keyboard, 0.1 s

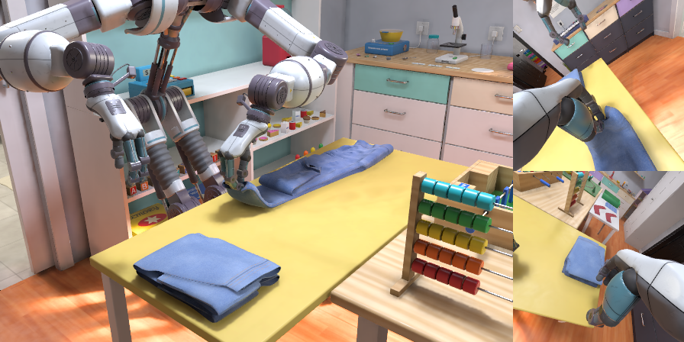R -299 431 1052, -7 100 7, 62 9 -78, 69, tips 21 14 153, 30 102 154, 6 103 155. L -58 550 1239, 4 100 5, 65 -6 76, 0, tips 22 -52 151, 30 -70 154, 6 -67 153. Base. Camera 635, -1 39 92, 100 2 0

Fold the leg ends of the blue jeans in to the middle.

L> d4 r8 w5 k1 j1
